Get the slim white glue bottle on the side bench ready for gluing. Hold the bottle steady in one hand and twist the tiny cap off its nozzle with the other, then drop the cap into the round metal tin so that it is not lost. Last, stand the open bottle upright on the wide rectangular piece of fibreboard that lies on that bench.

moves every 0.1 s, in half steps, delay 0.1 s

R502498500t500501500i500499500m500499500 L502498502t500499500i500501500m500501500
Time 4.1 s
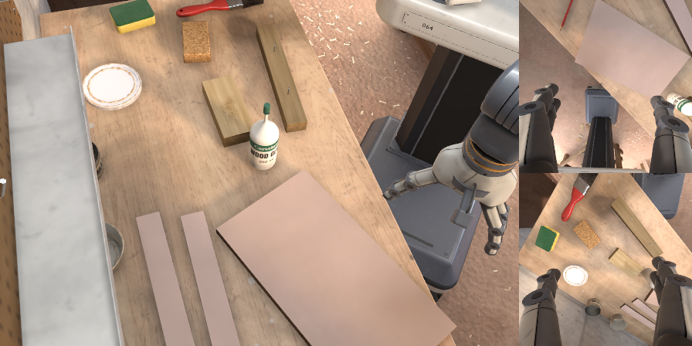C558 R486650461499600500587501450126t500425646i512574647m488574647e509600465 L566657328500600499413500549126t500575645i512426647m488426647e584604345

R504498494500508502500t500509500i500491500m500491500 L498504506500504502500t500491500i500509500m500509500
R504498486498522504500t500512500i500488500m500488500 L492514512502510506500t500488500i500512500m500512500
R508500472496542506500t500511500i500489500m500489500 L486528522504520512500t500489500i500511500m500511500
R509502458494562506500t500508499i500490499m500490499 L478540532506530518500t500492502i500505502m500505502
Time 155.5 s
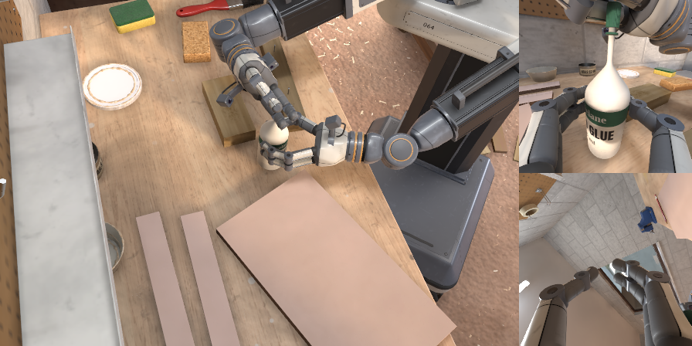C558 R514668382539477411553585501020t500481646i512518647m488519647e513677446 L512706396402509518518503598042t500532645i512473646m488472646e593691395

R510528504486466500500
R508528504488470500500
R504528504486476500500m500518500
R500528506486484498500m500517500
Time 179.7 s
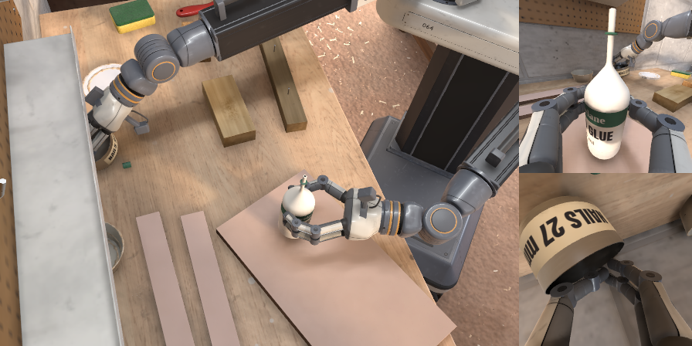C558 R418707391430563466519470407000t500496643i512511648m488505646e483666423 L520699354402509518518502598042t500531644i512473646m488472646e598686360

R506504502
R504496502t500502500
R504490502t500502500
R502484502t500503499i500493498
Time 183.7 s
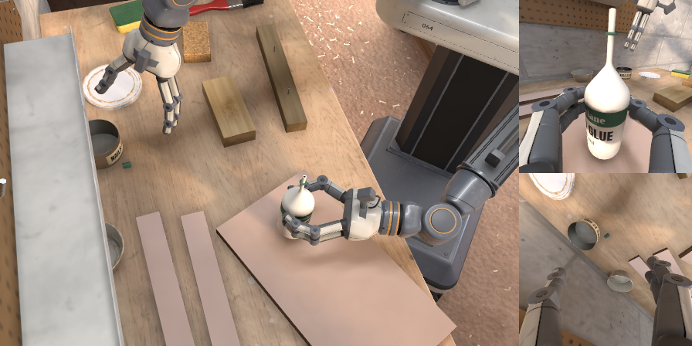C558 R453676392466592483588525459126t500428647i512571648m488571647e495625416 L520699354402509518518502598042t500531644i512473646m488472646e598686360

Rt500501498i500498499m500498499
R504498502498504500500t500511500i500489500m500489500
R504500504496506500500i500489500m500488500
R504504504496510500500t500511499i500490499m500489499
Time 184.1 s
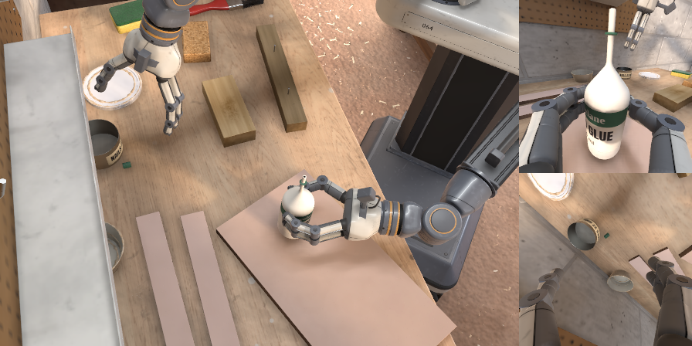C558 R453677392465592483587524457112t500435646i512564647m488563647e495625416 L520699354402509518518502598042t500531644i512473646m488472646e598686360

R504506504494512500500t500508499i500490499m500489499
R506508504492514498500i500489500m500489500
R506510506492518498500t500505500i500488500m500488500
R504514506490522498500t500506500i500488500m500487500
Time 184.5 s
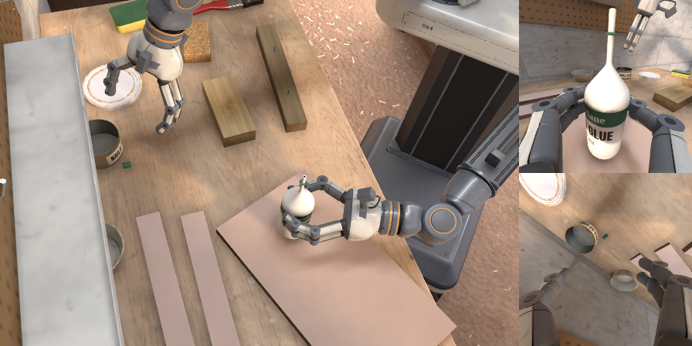C558 R453679393464592482582521446091t500443646i512551647m488550647e497628417 L520699354402509518518502598042t500531644i512473646m488472646e598686360

R506516506490524498500t500508500i500488500m500488500
R506518508488526498500t500509500i500488500m500488500
R506518506486528498500t500509500i500488500m500488500
R504518506486528498500t500509500i500488500m500488500
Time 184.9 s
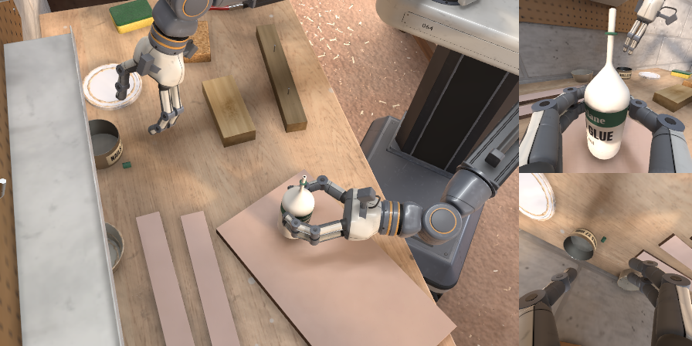C558 R454683394462590481570515431067t500453646i512537647m488536647e499632419 L520699354402509518518502598042t500531644i512473646m488472646e598686360

R502520506486528498500t500509500i500488500m500488500
R502522504486530498500t500510500i500488500m500488500
R502522504486530498500t500512500i500488500m500489500
R502520504486530498500t500512500i500495500m500495500
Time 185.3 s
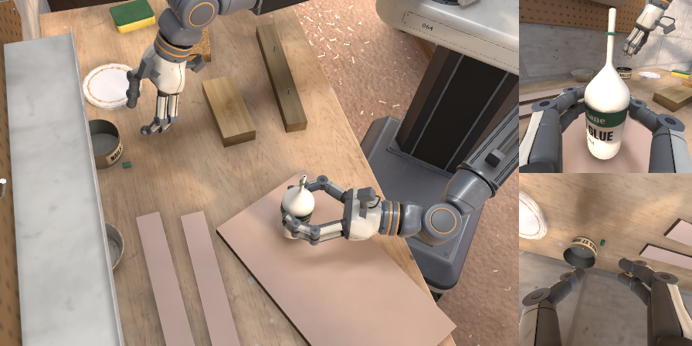C558 R454689394459589480554506416041t500464646i512523647m488522647e501637420 L520699354402509518518502598042t500531644i512473646m488472646e598686360

R500520504486528498500t500512500i500495500m500496500
R498520502486528498500t500512500
R498520502486530498500t500502499i500496499m500496499
R498520502488530498500t500503500i500499500m500499500
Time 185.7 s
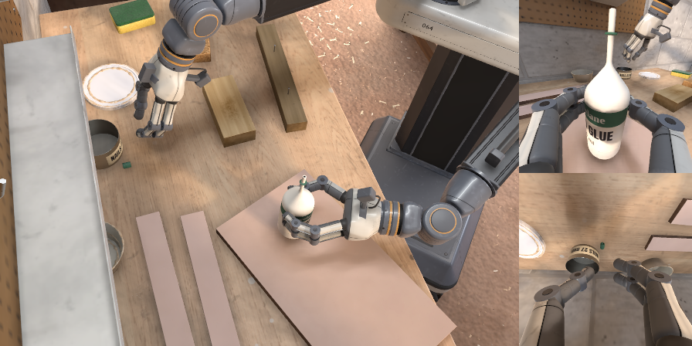C558 R453693395456588480538497407025t500477646i512519647m488519647e501641420 L520699354402509518518502598042t500531644i512473646m488472646e598686360

R498520502488528498500t500502500i500498500m500499500
R496520502486528498500t500507499i500497499m500497499
R496520500486530498500t500501500i500499500m500500501
R494522500486530498500t500502500i500501500m500501500
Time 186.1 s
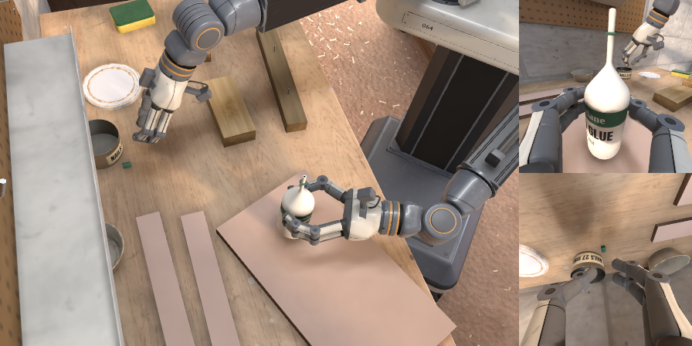C558 R452699395453586481514486402018t500481645i512516646m488516646e502647420 L520699354402509518518502598042t500531644i512473646m488472646e598686360

R494522498486530498500
R494522500486528498500m500501500
R494522500488526498500
R492520498492518500500
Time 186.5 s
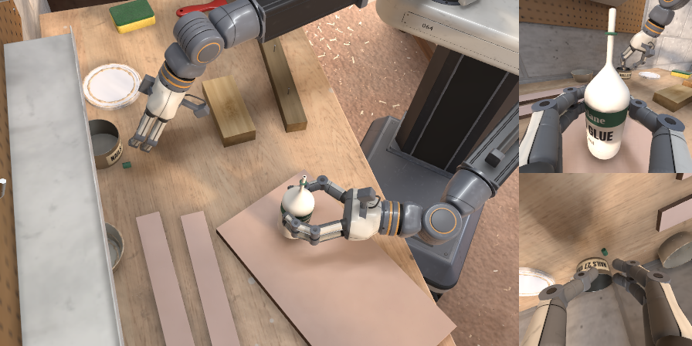C558 R450704395451585483494477403020t500481645i512518646m488518646e502652419 L520699354402509518518502598042t500531644i512473646m488472646e598686360

R490518498
R492516498
R492514500500500500500
R494510500
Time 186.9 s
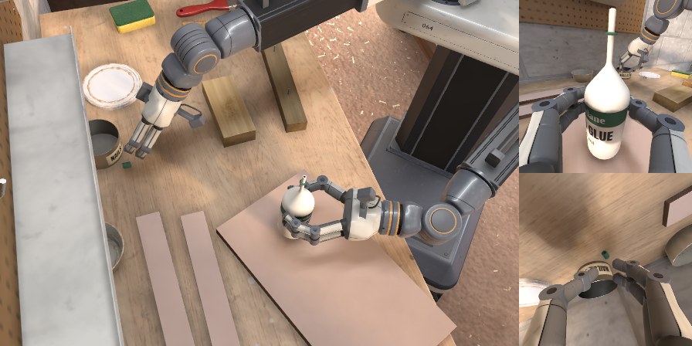C558 R447708394450585483491475404020t500481645i512518646m488518647e500656418 L520699354402509518518502598042t500531644i512473646m488472646e598686360

R496508500
R498506500
R498502500
R500500500
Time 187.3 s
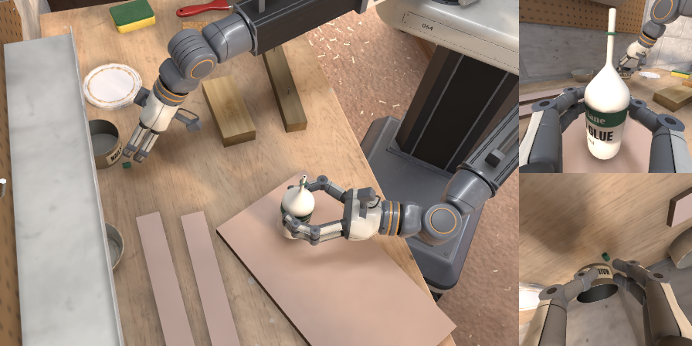C558 R446710394450585483491475404020t500481645i512518646m488518647e499657417 L520699354402509518518502598042t500531644i512473646m488472646e598686360

hold
hold
hold
R498502500
R494510498
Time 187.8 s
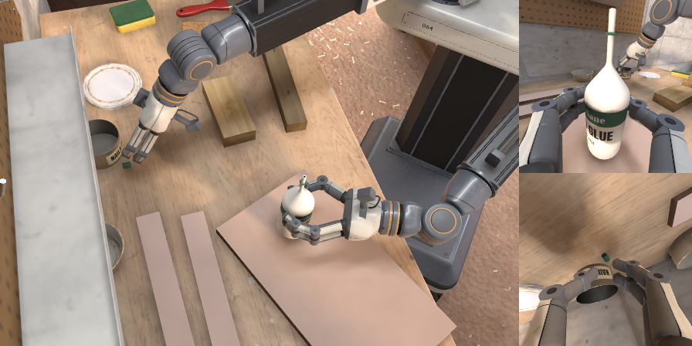C558 R446711394450585483491475404020t500481645i512518646m488518647e499658417 L520699354402509518518502598042t500531644i512473646m488472646e598686360

R490518496
R488520496
R486522496
R486522496
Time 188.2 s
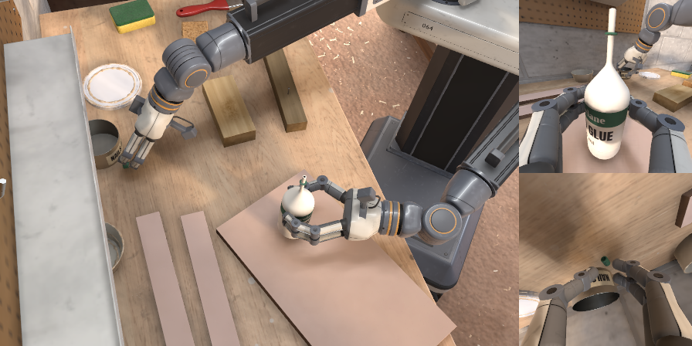C558 R443715393450585483491475404020t500481645i512518646m488518647e496661416 L520699354402509518518502598042t500531644i512473646m488472646e598686360

R490518496
R492514498
R496508500
R498506500t500499501
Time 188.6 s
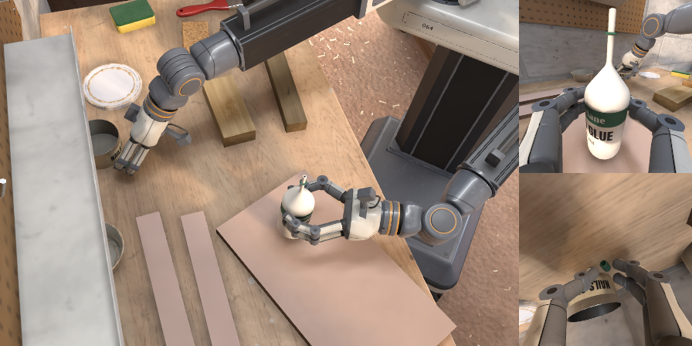C558 R441719392450585483491475404018t500483645i512518646m488518647e493665415 L520699354402509518518502598042t500531644i512473646m488472646e598686360

Rt500498501
Rt500497501
Rt500496502
hold
Rt500495502
Rt500495502
Rt500501502i500496500m500496500
R500504500t500503501m500495500
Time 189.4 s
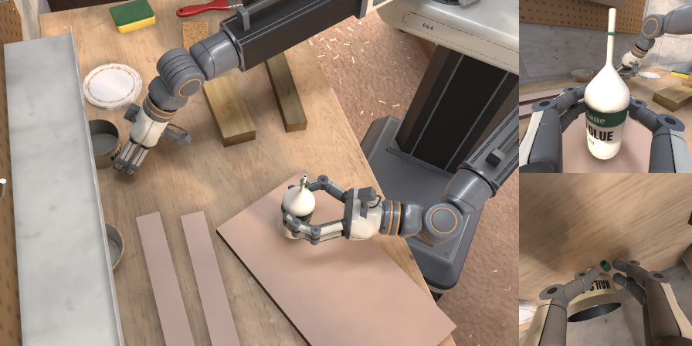C558 R441719392450585483491476403018t500483645i512518646m488518647e493665415 L521699354402509518518502598042t500531644i512473646m488472646e598686360

R502502498t500503501i500495500m500495500
Rt500504500i500495500m500495500
R502500498t500504500i500495500m500495500
Rt500504500i500495500m500495500
